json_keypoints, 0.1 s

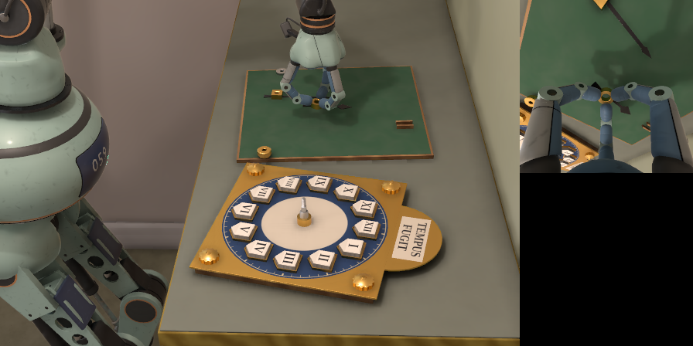R 462 109 43, -1 0 -100, 97 25 -1, 17, tips 0 -17 132, 14 8 132, -14 8 132. Base. Camera 597 -1147 781, -16 80 -57, 99 16 -5
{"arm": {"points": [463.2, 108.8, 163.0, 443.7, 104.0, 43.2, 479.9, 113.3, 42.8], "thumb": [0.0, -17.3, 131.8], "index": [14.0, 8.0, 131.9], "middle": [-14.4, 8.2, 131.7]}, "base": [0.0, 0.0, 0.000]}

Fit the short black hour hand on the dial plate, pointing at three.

{"arm": {"points": [463.3, 86.6, 170.0, 450.7, 85.8, 50.1, 473.2, 87.7, 49.9], "thumb": [0.0, -11.7, 128.3], "index": [5.6, 3.0, 125.9], "middle": [-6.4, 3.7, 126.5]}, "base": [0.0, -0.2, 0.000]}
